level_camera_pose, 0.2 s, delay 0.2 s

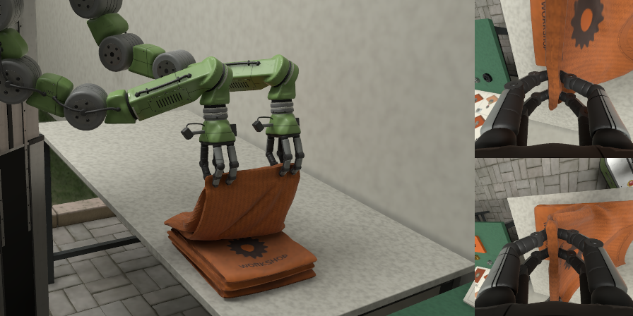R -2 523 1283, 14 97 -22, -50 26 83, 3, tips 18 -11 145, 18 9 144, -18 9 144, -18 -11 145. L 167 521 1383, 14 97 -22, -50 26 83, 4, tips 19 10 145, 18 -10 146, -18 -10 145, -18 9 145. Base. Camera 775, 3 34 94, 100 -8 0
R500631571514597478450526583003t500500500i500500500m500500500r500500500 L542630596514597478450526583004t500500500i500500500m500500500r500500500 B500500500

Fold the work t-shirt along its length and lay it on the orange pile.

R500631571513597478450526583000t500521488i500470481m500471482r500532481 L541630596514597478450526583000t500478488i500533480m500533480r500468480 B498502500
